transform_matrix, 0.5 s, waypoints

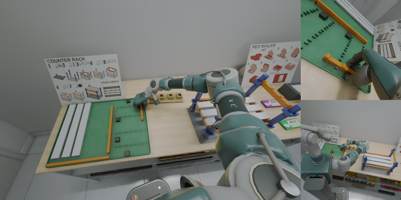R 564 -113 876, 0 0 -100, 21 98 0, 17, tips 15 31 124, 23 63 125, 6 63 125, -10 40 66, -21 39 59. Base. Head -19 52. Camera 126 -28 1535, 58 -20 -79, -32 -95 0
matrix: -0.978 0.208 0.000 0.564 0.208 0.978 0.002 -0.113 0.000 0.002 -1.000 0.876; gripper: 0.017; thumb: 0.015 0.031 0.124; index: 0.023 0.063 0.125; middle: 0.006 0.063 0.125; ring: -0.010 0.040 0.066; little: -0.021 0.039 0.059
base: 0.000 0.000 0.000
head: -0.331 0.905

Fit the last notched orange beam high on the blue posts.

gripper: 0.000; thumb: 0.015 0.035 0.125; index: 0.023 0.060 0.125; middle: 0.007 0.058 0.125; ring: -0.010 0.041 0.066
